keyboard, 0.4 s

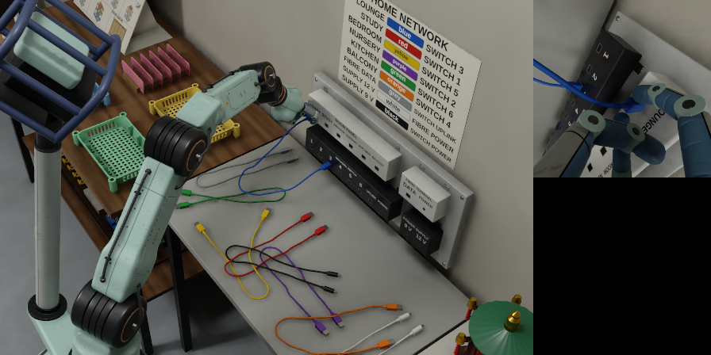R 109 1238 1488, 50 79 35, 64 -61 46, 31, tips 0 29 102, 18 10 147, -18 10 146. Base. Camera 1465, 0 70 72, 100 -1 0

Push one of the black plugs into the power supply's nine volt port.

> a13 r31 s38 k1 e2 j1 x1
